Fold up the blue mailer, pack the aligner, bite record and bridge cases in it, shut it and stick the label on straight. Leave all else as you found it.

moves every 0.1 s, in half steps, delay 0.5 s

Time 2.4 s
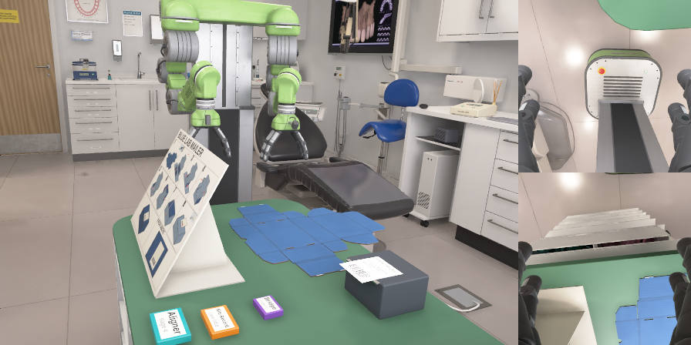C515 R459577584500600500595500530126t518426647i518574647m482574647r482426647e427542648 L525581601500600500405500470126t518574647i518426647m482426647r482574647e523544673

R499500502 L499500502
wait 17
R494496495498496503500 L508500499498496496500t500499500i500501500m500501500r500499500
R459490462487476520500t500506500i500494500m500494500r500506500e506504489 L552506484494478478500t500494500i500506500m500506500r500494500e500502500
R421484428476456539500t500512500i500489500m500489500r500511500e506504489 L598512469488458456500t500489500i500512500m500512500r500488500e502528481
R405472414474448551500t500511500i500489500m500489500r500511500 L618506463482450447500t500489500i500511500m500511500r500489500
R404460415478448556500t500509499i500490499m500490499r500510499 L620494463476448445500t500491500i500511500m500511500r500489500
R404446421482450561500t500506500i500489500m500489500r500511500 L621478466472450441500t500494500i500510500m500510500r500490500
R406434425485452566500t500505500i500489500m500489500r500511500 L617462468467454440500t500495500i500504500m500504500r500496500
R413422430490454567500t500505500i500488500m500488500r500512500 L608448469463458440500t500495500i500504500m500504500r500496500
R420412433494458571500t500507500i500489497m500489497r500511497 L604436468461460438500t500496501i500513500m500513500r500487500
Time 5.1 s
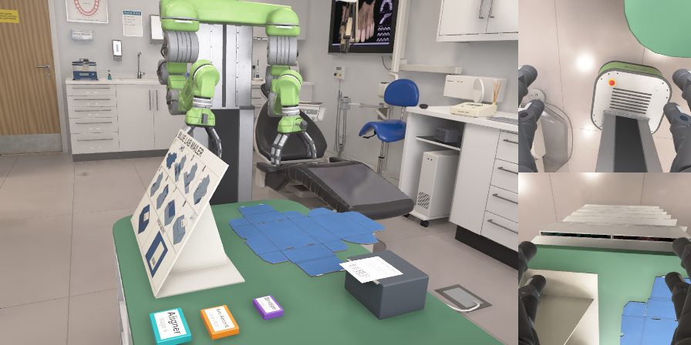C515 R447575573483598487584522549113t518436647i518565647m482565647r482435647e429542645 L540583597521598497415517450113t518565647i518436647m482436647r482564647e523549670

R430402437496460575500t500508500i500489492m500489492r500511492 L595422466457466438500t500503500i500501500m500501500r500499500
R440394440500462577500t500508500i500487486m500487486r500513486 L585410466452472437500t500499500i500498500m500498500r500502500
R451388446503466580500t500509496i500489487m500489487r500511487 L569400464451480438500t500498499
R460384450506470582500t500509492i500496493m500496493r500504493 L554392461451488438500
R474382455508474583500t500509489i500497497m500497497r500503497 L539386454450498437500
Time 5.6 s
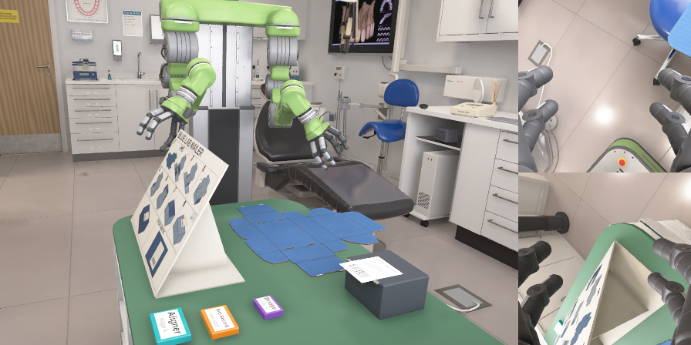C515 R421557550445573458529563572086t518446647i518548647m482548647r482452647e430542641 L573573588570571494461532414092t518555647i518446647m482446647r482554647e524556662

R487382460509478584500t500511489i500501500m500501500r500499500 L524386448451508438500
R501384466512482584500t500512497i500491497m500491497r500509497 L509388442454516441500
R511388468512484584500t500497502i500499499m500499499r500501499 L495392434458524443500
R522394471512488584500t500498498 L481400426464532448500
R534400475512490587500t500500495i500503501m500503501r500497501 L468408419469538452500
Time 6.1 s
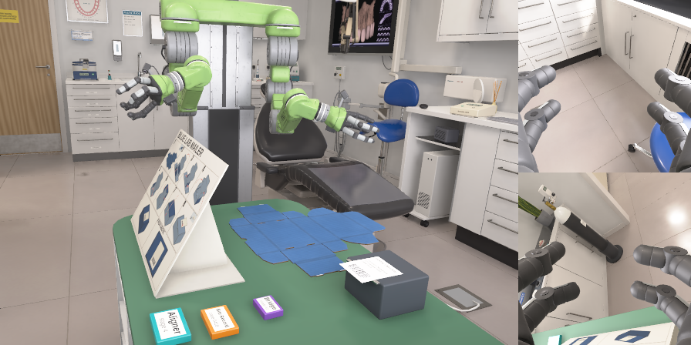C515 R407526533426526438459556572055t518461641i518532631m482532631r482468631e431542638 L594546577598518493492504400089t518553647i518447647m482447647r482553647e525560653

R544408478512494587500t500507497i500491497m500491497r500509497 L457424410477546458500
R553418480514498585500t500499500i500501500m500501500r500499500 L450442400488552463500
R560428483512500587500t500503498i500498500m500498500r500502500 L449466392499556472500
R566438485511500586500t500499499i500505502m500505502r500495502 L450486387507556480500
R572454484511502586500t500500499 L452510387517556490500
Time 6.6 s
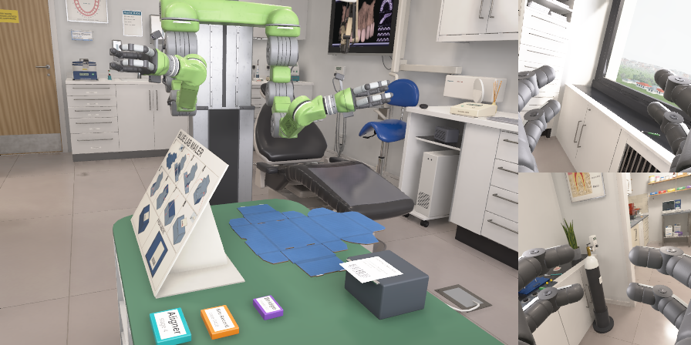C515 R410495523435477428426499567046t518467634i518529630m482529630r482471630e431541636 L594515558590463477467476409089t518553647i518447647m482447647r482553647e527561644

R576466485511504586500 L454530388527556498500
R580482483511504586500 L452548394533556502500
R585494484511504586500 L450556403535554506500
R598512486512502587500 L438562416536552509500
R611528488512500587500 L420562430536552509500
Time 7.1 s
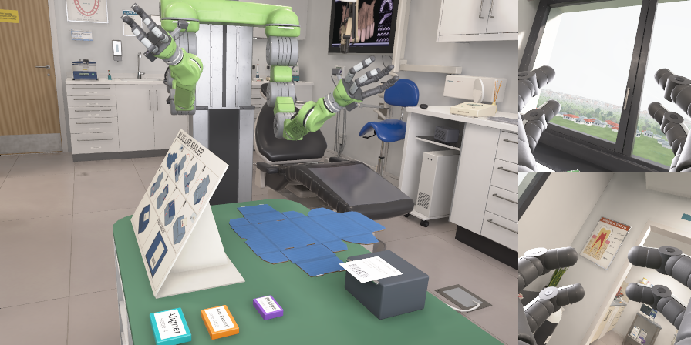C515 R427474517467445423452440563041t518471631i518528630m482528630r482472630e431540634 L580504528559442444424484437089t518553647i518447647m482447647r482553647e530559636

R610542490511498586500e503504492 L405558446533550510500
R603554492511496586500e503502492 L394552458531548508500
R595566496511496586500e505514486 L384550471530546507500
R582582497512498587500e507524480 L382554481530546507500
R566588499511498586500 L383558492534546508500
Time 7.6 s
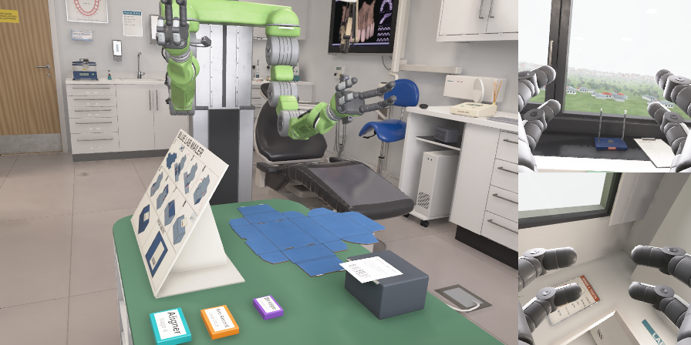C515 R452473513511444418515419557043t518470631i518530631m482530631r482470631e431541633 L565520499525466409403492477089t518553647i518447647m482447647r482553647e533555630

R553592502511496586500 L388558503537544508500
R544596508509492584500 L394568515541540506500
R534598515509490584500e506504489 L402578524546536505500
R524596521506488585500e507508488 L420590533555526504500
R515592524505484584500e508508486 L443600540563516500500e488474486
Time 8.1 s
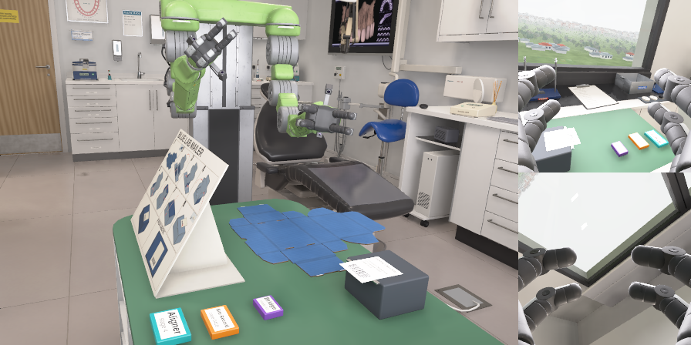C515 R479492511546475415570451552043t518470631i518530631m482530631r482470631e433544630 L534536489485493401402485516089t518553647i518447647m482447647r482553647e531552626

R504592528506480582500e507502490 L470610547566504495500e494486488
R493590532507478580500 L494610555570492490500
R481584536509476582500 L507602568572484484500
R470580540510474580500 L517594578570478480500
R459572542510472580500e507500490 L534582585566470475500
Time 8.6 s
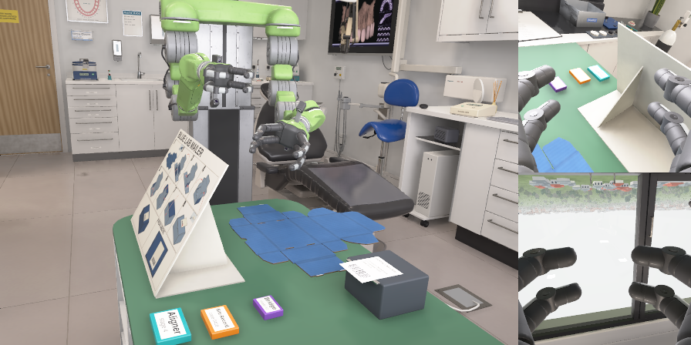C515 R489520514554521419581513557043t518470631i518530631m482530631r482470631e434546629 L508559494456532416412466533089t518553647i518447647m482447647r482553647e527546623

R450566543513470580500e508502489 L551568588562464467500e490484493
R444558545517470578500 L565548586554456461500
R442550544519472572500 L570530577546454459500
R463526530512482544500 L544512548526472472500
R486508512505494516500 L514502518
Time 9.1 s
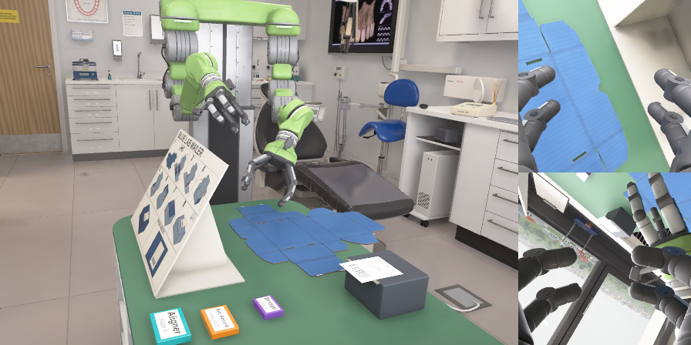C515 R483545524539562432536558573043t518470631i518530631m482530631r482470631e435545629 L509589513471581449406465497089t518553647i518447647m482447647r482553647e524541622

L501500506502498497500
R502498501500502500500
hold
Le500480493
hold
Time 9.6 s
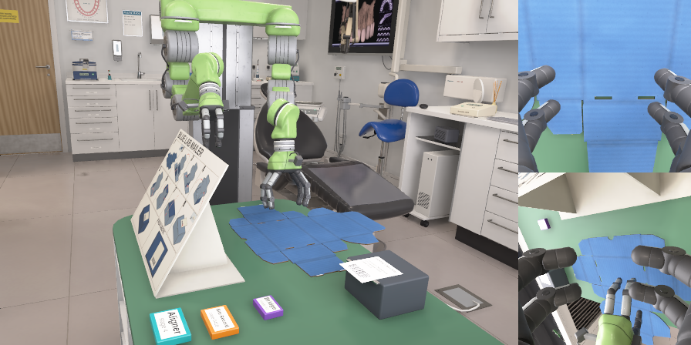C515 R470558533511583445484556581043t518470631i518530631m482530631r482470631e436544629 L523599532508598480409499459089t518553647i518447647m482447647r482553647e521538621

hold
hold
hold
L500498503
R502498504
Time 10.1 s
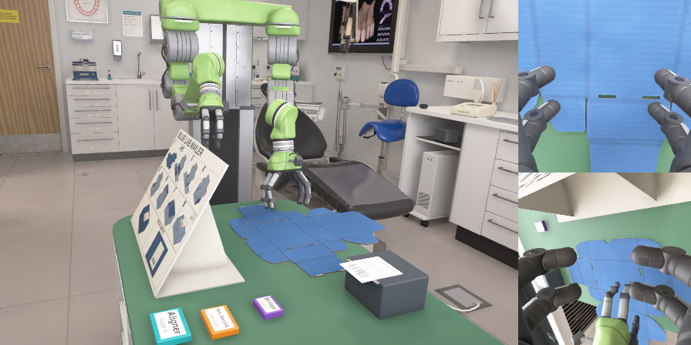C515 R470558533510583445484556582043t518470631i518530631m482530631r482470631e436544629 L523599532509598481409500459089t518553647i518447647m482447647r482553647e520537621

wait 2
L500498503
hold
L500514503
L500540503
L502552501
L502548501
L502540501
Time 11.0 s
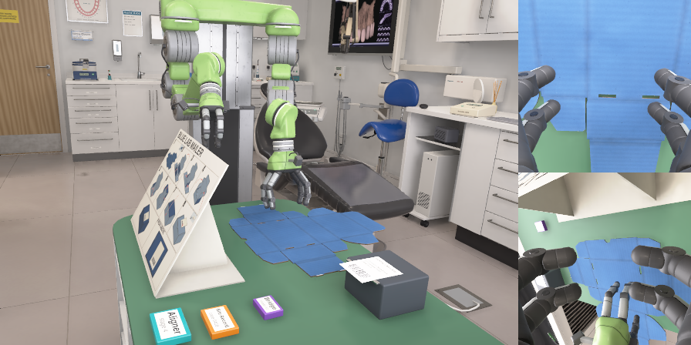C515 R470558533510583445485556582043t518470631i518530631m482530631r482470631e436544629 L523599532509598481409500459089t518553647i518447647m482447647r482553647e520537621

L500532503
L499526504500500500500
Lm500501500
hold
Lm500503501
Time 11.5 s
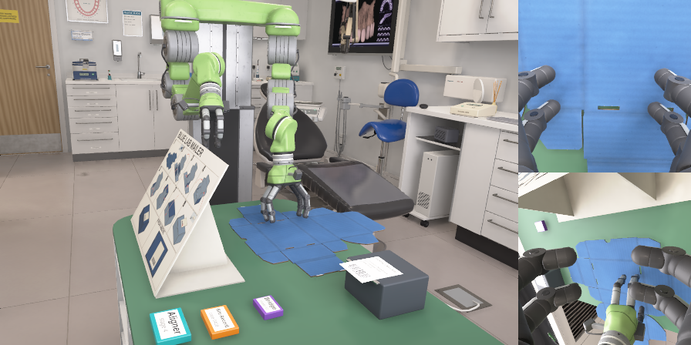C515 R470558533510583445485556582043t518470631i518530631m482530631r482470631e436544629 L524610531509598481409500459089t518553647i518447647m482447647r482553647e521540620

L502524507r500502501
L506522522501506498500
L512520547501518498500m500504502
L518520569501528498500
L525518576500534500500
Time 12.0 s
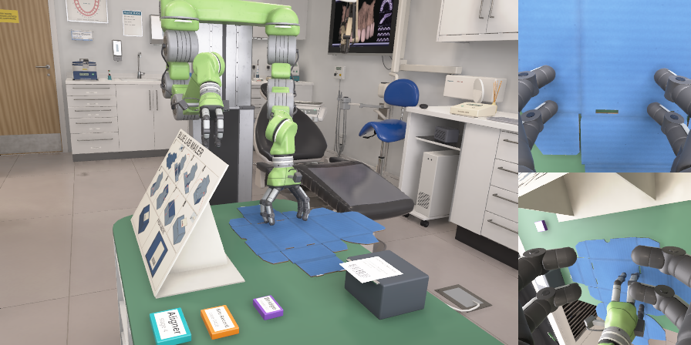C515 R470558534510583445485556581043t518470631i518530631m482530631r482470631e436544629 L523610531508598481409499459089t518552647i518447647m482445646r482552646e521540619

L528518573500538503500m500499501r500496500
L526520565503540502500m500498501r500495501
L525520556503540502500m500497501r500494501
R501500498 L523520552502540501500r500494501
L523520550502540501500m500497501r500493501
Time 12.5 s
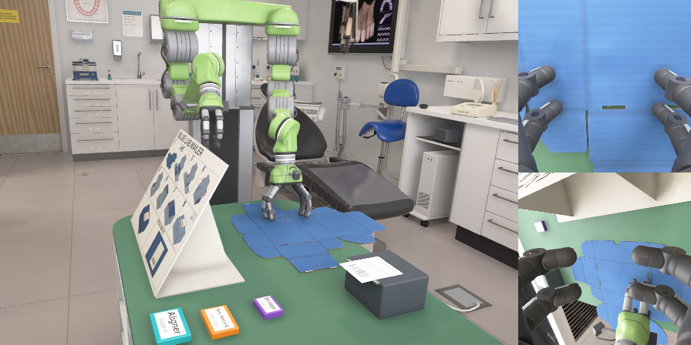C515 R470558533511583445485556582043t518470631i518530631m482530631r482470631e436544629 L526610542506598479403501477089t518552647i518447647m482450646r482557646e523546632

L522520547503540502500m500497501
L519520544503540502500m500496501r500492501
L517520540503540502500
L514520538502540501500
L511520536503540500500m500499500
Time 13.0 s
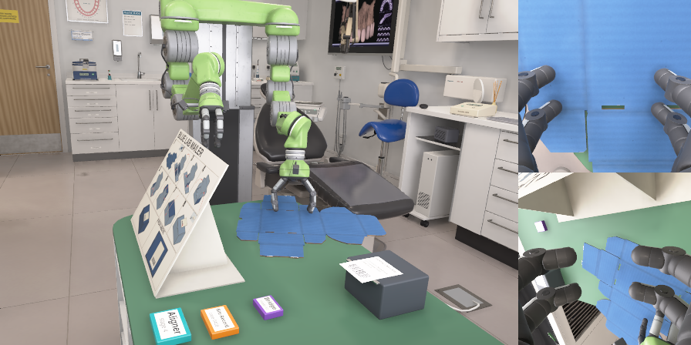C515 R470558533511583445485556582043t518470631i518530631m482530631r482470631e436544629 L531610555498598478401501514089t518552647i518447647m482449647r482556646e525550645

L509520532504540501500
L507520530502542501500m500502500
L503520530502542501500r500498501
L500520527503542500500m500504501r500499501
L498518526501542498500m500506501r500500501
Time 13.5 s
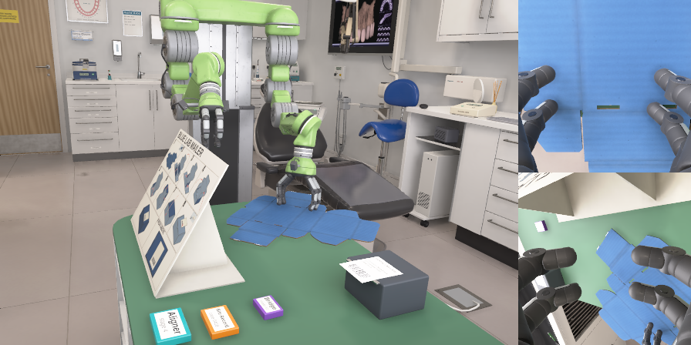C515 R470558533511583445485556582043t518470631i518530631m482530631r482470631e436544629 L535610563490598481413501550089t518552647i518447647m482444647r482551646e527552651

L495518526500542500500m500507501r500501501
L492518524500542500500m500508501r500502501
L488518523500542500500m500508501r500503501
L485518524502544501500m500508501r500504501
L483518522502544501500r500506501
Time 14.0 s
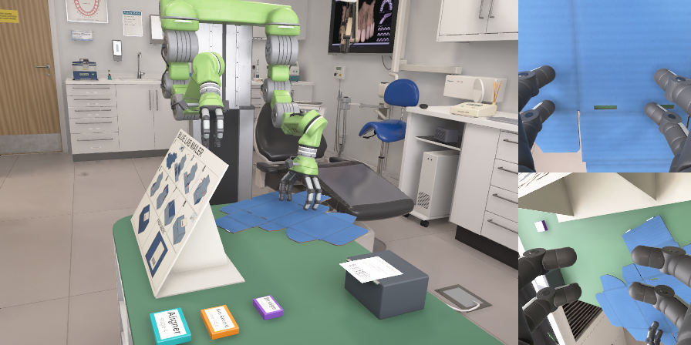C515 R470558533510583445485556582043t518470631i518530631m482530631r482470631e436544629 L535610568484598486437501578089t518552647i518447647m482442646r482549646e528552652

L479520522502542501500m500507501r500507501
L476520522502542501500r500508501
L480518520502532501500m500507501r500509501
L486518515500516503500r500510501
Lr500510500
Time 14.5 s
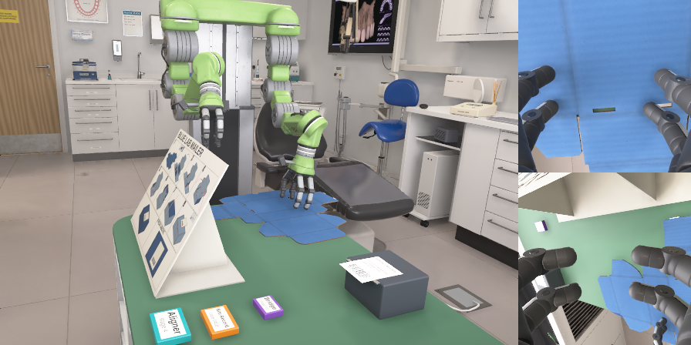C515 R470558533510583445485556581043t518470631i518530631m482530631r482470631e436544629 L532610572481598494472501596089t518553647i518447647m482446646r482548646e528552651

Lr500510500
Lr500511500
L497520510500498503500m500504501r500511500
L500520507500494503500r500512500
L501520506500490503500m500503501
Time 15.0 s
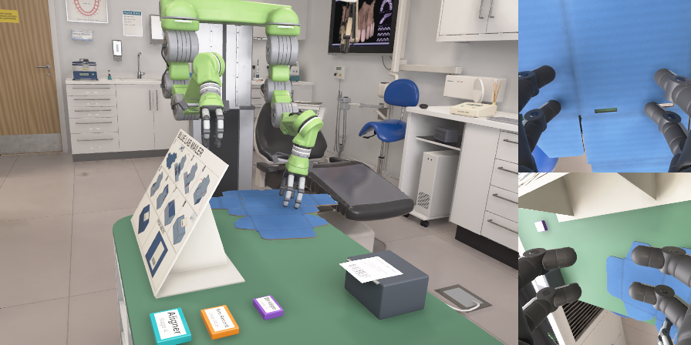C515 R470558533510583445485556582043t518470631i518530631m482530631r482470631e436544629 L529610574480598498494501600089t518553647i518447647m482448647r482550647e527552651

L501520506502488504500r500512499
L501520506m500500501
Lm500498501
L501520508502496501500m500497501r500503500
Lm500496501r500501500
Lm500495500r500499500
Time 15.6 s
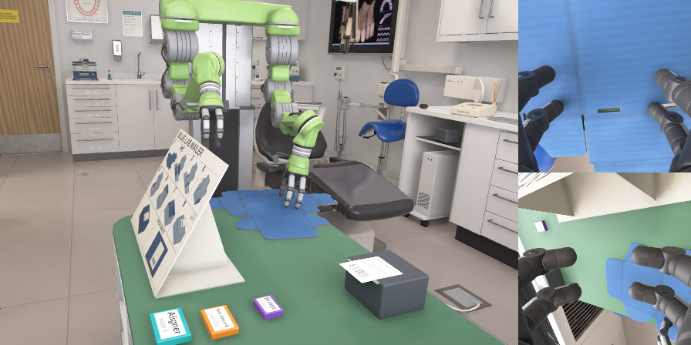C515 R470558533510583445485556581043t518470631i518530631m482530631r482470631e436544629 L529610573480598497489501599089t518553647i518447647m482451647r482555647e527552650

Lm500494500
R505496496 L502494507505496504500t500495500i500505500m500505499r500495501
R511492488500498500500 L505452504506492505500t500489497i500510498m500511492r500489501
R516488482500496500500 L514414491509478512500t500490496i500511496r500487501
R515484484 L526408482514462518500t500493496i500512490m500511487r500488498
